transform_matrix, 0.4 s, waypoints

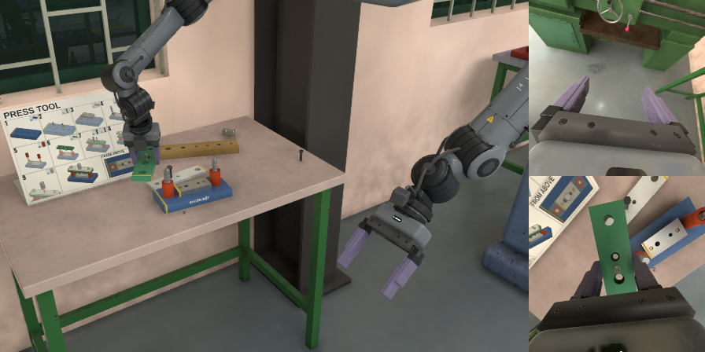R 409 -443 150, -23 -24 -94, -72 70 0, 54. L 527 379 260, 73 -13 -67, -18 -98 0, 94. Base. Camera 1185 748 854, -64 -60 -48, -69 73 1
right matrix: -0.658 -0.718 -0.227 0.409 -0.678 0.696 -0.239 -0.443 0.329 -0.003 -0.944 0.150; gripper: 0.054
left matrix: 0.660 -0.175 0.730 0.527 -0.119 -0.985 -0.128 0.379 0.741 -0.003 -0.671 0.260; gripper: 0.094
base: 0.000 0.000 0.000

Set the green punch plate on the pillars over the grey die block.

right matrix: -0.913 -0.246 -0.326 0.356 -0.229 0.969 -0.089 -0.414 0.338 -0.007 -0.941 0.177; gripper: 0.041
left matrix: 0.660 -0.175 0.730 0.528 -0.119 -0.985 -0.129 0.378 0.742 -0.002 -0.671 0.260
